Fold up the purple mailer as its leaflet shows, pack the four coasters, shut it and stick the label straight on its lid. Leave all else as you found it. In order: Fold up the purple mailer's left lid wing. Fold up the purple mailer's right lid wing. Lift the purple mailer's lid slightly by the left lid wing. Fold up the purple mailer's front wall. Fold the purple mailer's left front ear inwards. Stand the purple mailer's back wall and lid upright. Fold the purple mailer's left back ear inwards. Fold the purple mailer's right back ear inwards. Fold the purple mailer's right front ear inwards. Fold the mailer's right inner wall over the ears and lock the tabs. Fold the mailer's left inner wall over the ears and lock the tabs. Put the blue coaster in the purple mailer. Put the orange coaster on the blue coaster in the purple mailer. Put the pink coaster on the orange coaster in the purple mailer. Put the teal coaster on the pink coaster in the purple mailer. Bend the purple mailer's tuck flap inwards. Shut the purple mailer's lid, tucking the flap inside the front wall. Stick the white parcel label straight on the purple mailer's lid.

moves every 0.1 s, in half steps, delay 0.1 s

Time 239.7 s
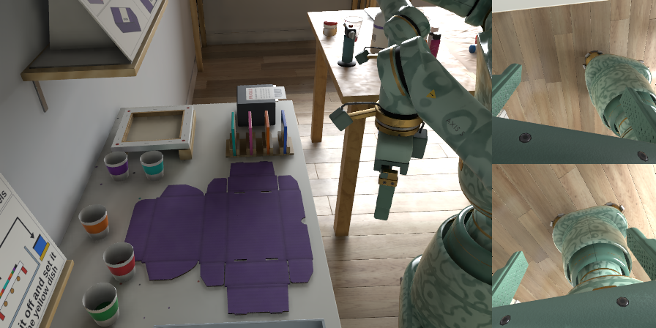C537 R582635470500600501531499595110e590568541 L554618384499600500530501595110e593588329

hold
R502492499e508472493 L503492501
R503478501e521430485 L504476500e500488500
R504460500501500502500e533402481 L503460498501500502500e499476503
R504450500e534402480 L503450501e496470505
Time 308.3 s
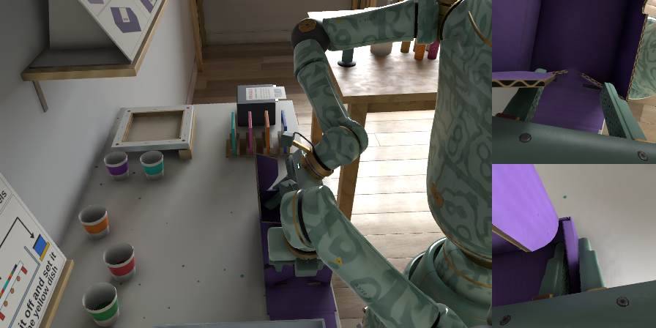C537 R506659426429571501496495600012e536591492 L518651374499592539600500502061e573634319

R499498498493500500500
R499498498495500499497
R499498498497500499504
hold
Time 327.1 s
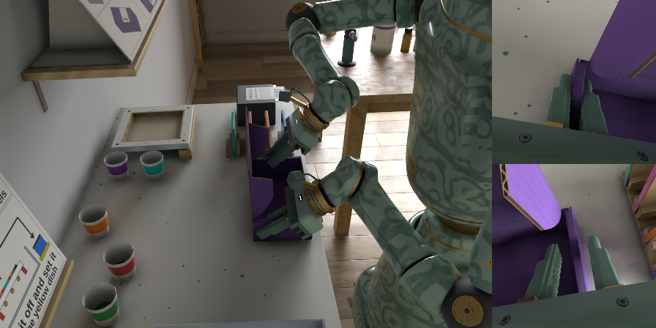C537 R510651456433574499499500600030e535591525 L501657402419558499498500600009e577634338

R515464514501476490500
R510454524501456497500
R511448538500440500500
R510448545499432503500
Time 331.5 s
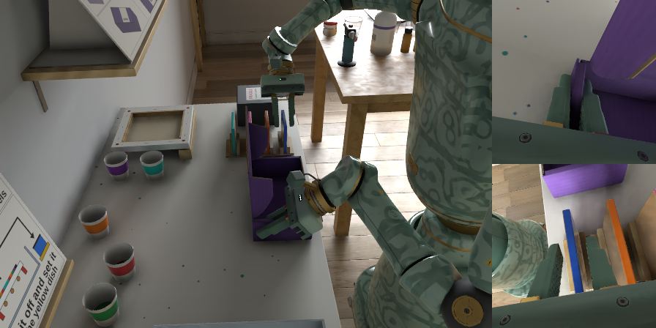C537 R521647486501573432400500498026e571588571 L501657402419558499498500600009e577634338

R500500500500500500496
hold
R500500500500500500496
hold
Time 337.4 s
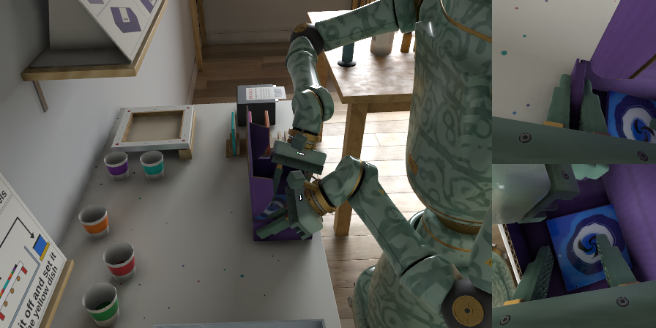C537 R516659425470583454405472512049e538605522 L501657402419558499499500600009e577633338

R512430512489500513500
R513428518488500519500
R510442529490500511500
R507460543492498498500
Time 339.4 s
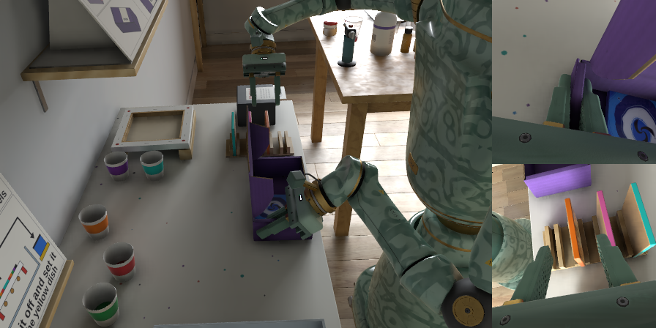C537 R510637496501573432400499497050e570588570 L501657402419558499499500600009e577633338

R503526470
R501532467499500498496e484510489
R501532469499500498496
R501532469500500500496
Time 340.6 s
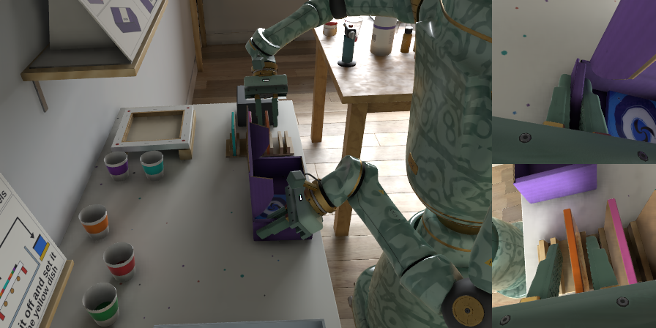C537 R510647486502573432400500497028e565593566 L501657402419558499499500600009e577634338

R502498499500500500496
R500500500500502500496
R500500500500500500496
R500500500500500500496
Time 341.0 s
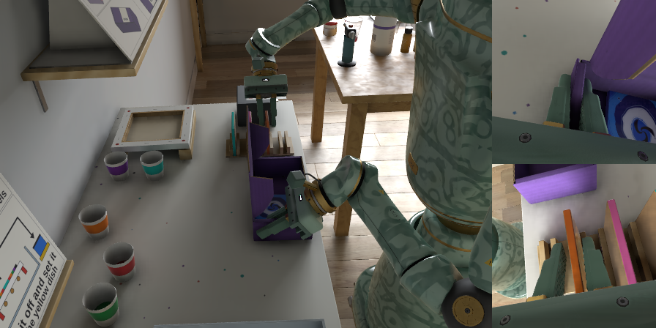C537 R510647486502573431400500498020e565593566 L501657402419558499499500600009e577634338

R500500500500500500496
R500500500502500499496
R500500500502500499496
R499500498500500500497
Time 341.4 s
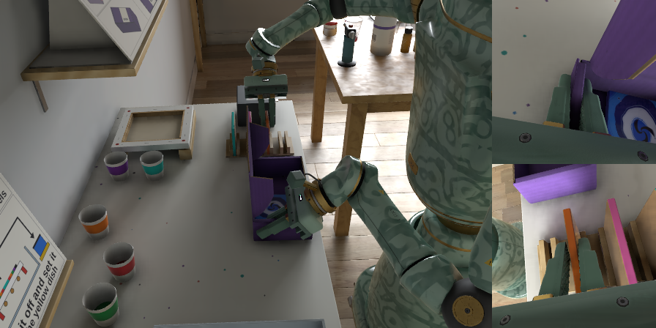C537 R510647486502573432400500497012e565593566 L501657402419558499499500600009e577634338

R499500498500500500497
hold
R500500500
R500496500
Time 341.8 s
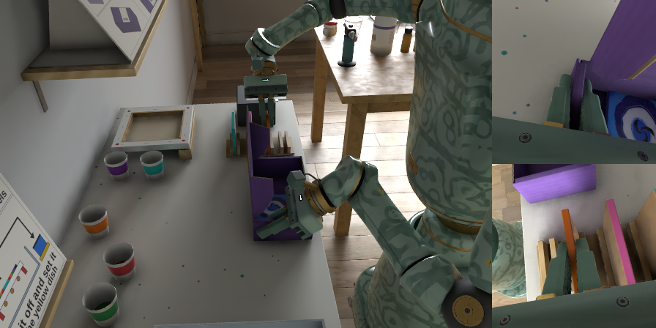C537 R510647486502573432400500497008e565593566 L501657402419558499499500600009e577634338

R500480500
R500460500
R501444497
R504434495
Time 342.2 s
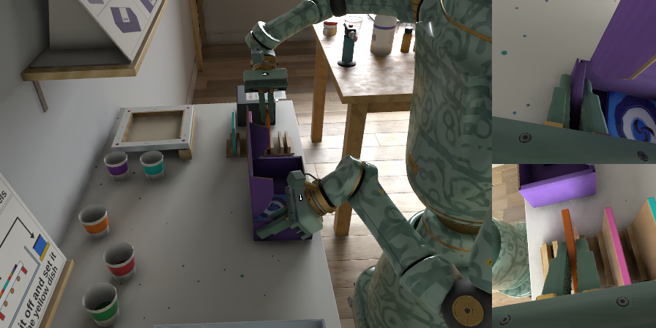C537 R510642486502573432400500498008e565591567 L501657402419558499499500600009e577634338

R503440494500502500500
R506454490499502503500
R515476470499502505500
R525490448499504510500e497492499
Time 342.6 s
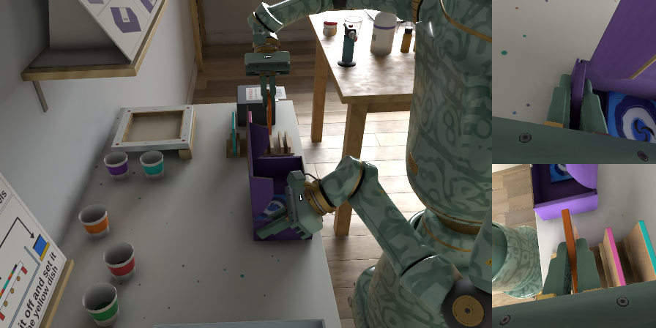C537 R511631484500573432400499499008e566587568 L501657402419558499499500600009e577634338

R534494420499504517500
R539494400498504524500
R528498390499506526500
R513500388497506527500
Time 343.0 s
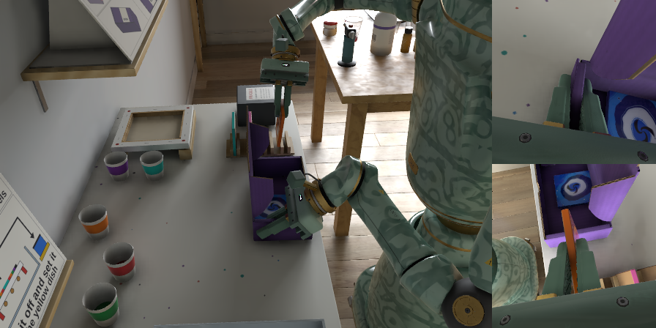C537 R518630466487572432401485502008e563587566 L501657402419558499499500600009e577633338

R504504389496504528500
R500504391496504528500
R498506402497504527500
R495508417498504524500
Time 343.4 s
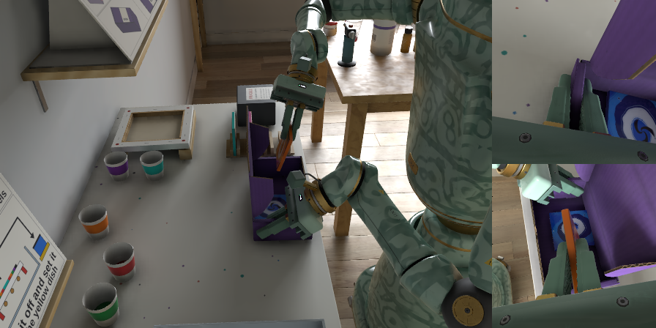C537 R519630442471567431406465505008e550592553 L501657402419558499499500600009e577634338

R487520435500504519500
R477534449503504517500
R471544455506504518500
R471548459505502516500
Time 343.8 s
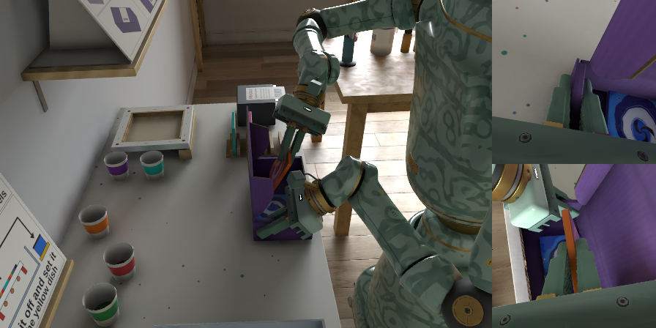C537 R515636429460563433412452507008e544601539 L501657402419558499499500600009e577634338

R477544469504502511500
R484538484504502507500
R487536494
R490534499
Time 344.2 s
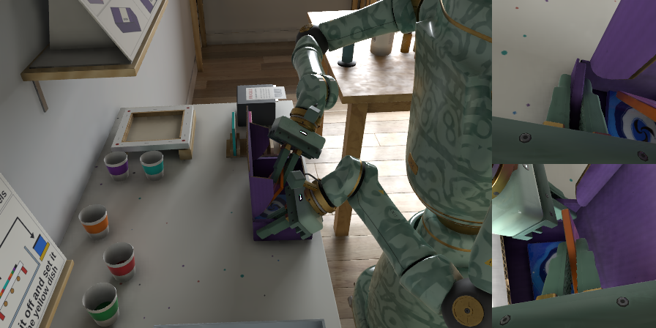C537 R511644423455561435416446506008e543609531 L501657402419558499499500600009e577634338

R494520501
R498506501
hold
hold
R500500500500500500540
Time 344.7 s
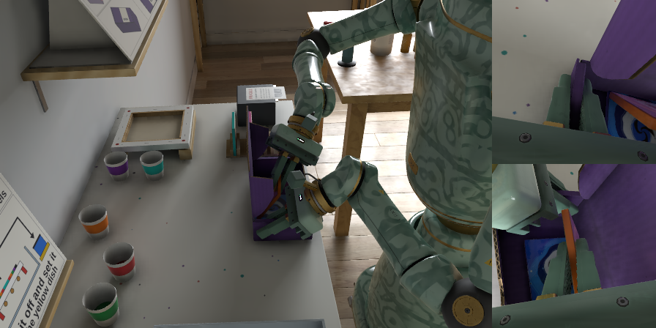C537 R510648423455562435416446506008e544611530 L501657402419558499499500600009e577634338

R500500500500500500540
R500500500500500500525
hold
R499506503502504496500
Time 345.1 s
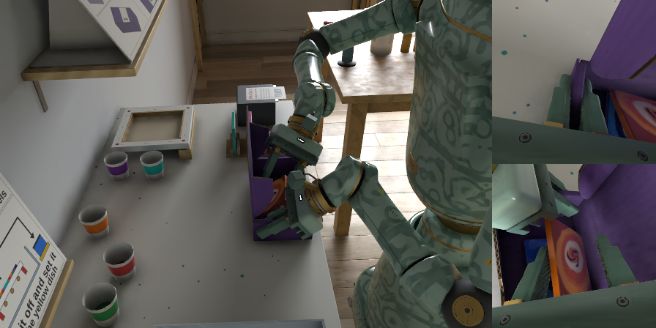C537 R510648423455562435416446506051e544611530 L501657402419558499499500600009e577634338

R500514504510512489500
R500520504515516486500
R502522503514514485500
R505522504513512483500
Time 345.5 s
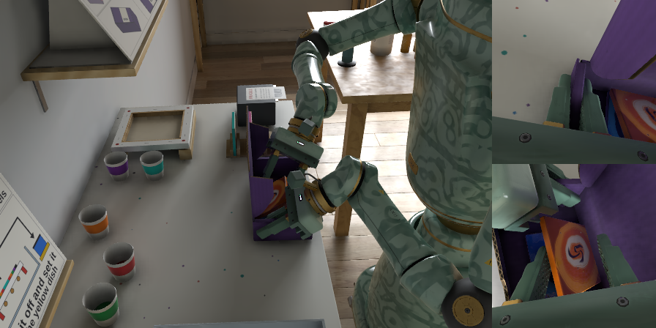C537 R510651424455568442414450509051e543611528 L501657402419558499499500600009e577634338

R506520503512510481500
R509518499510506482500
R513516499508504482500
R518512499505502481500
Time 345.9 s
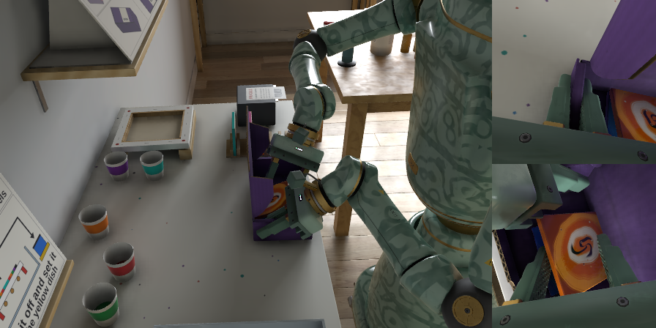C537 R512656425462579452408463512051e540610523 L501657402419558499499500600009e577634338

R521506499501500483500
R517502501500500488500
hold
hold
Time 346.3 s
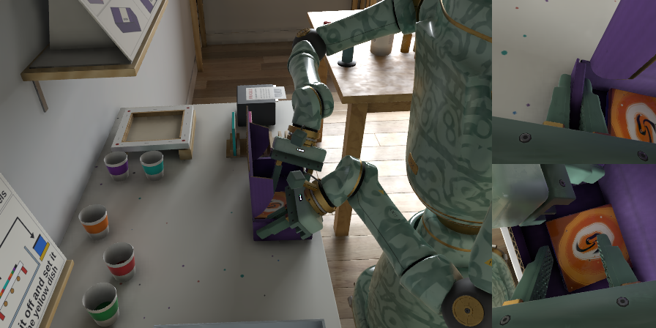C537 R516657425470583453405472512050e540609522 L501657402419558499499500600009e577634338

hold
R504474502498500504500
R507448508494502510500e495476519
R512434516490502515500
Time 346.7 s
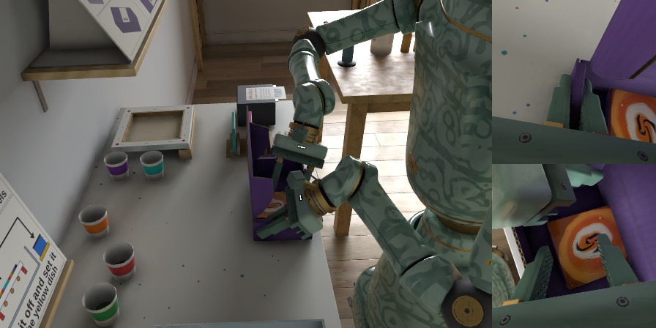C537 R516653425468582452405471513051e540608523 L501657402419558499499500600009e577634338

R513436525487500517500
R510448548488496503500
R505462571492492486500
R503466600493488472500
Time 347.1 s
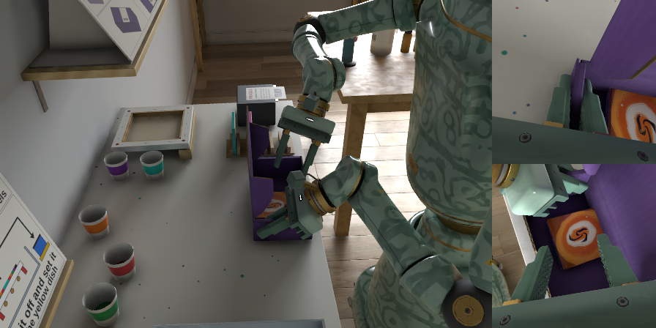C537 R519642431463576446407465515051e541603533 L501657402419558499499500600009e577633338

R504464616491486466500
R497466613491486468500
R486472599491488473500
R462484590491490480500
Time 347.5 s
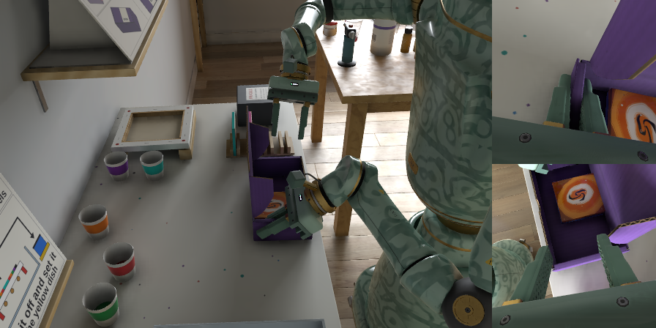C537 R519634456487578438401488507051e552593555 L501657402419558499499500600009e577633338

R437496590490490487500
R425506598491490489500
R424510608493492492500
R433516614495494496500
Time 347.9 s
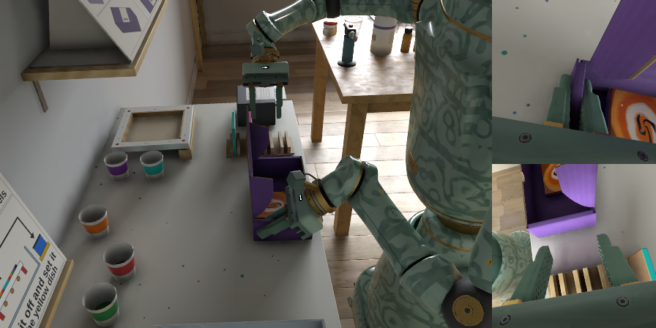C537 R507633477499574433400499500051e560591562 L501657402419558499499500600009e577633338

R446520613499496498500
R470514571
R489506525
hold
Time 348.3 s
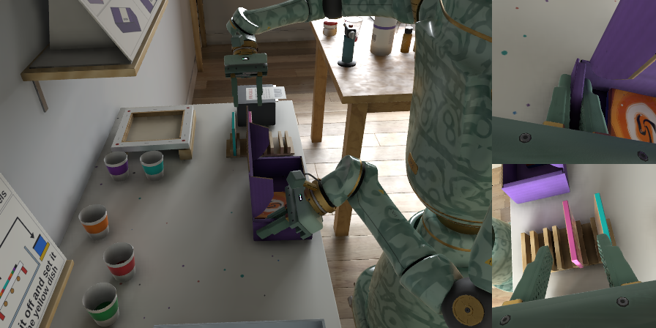C537 R498636496502573431400500497051e562592564 L501657402419558499499500600009e577633338

hold
hold
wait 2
R501502497
hold
